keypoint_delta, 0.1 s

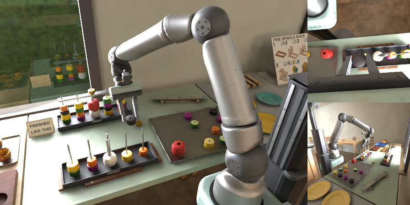R -81 517 715, 19 87 -46, -93 0 -37, 38. Base. Camera 718, 0 53 85, 100 -1 0

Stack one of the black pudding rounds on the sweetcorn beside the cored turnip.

R482508484496501499504500502
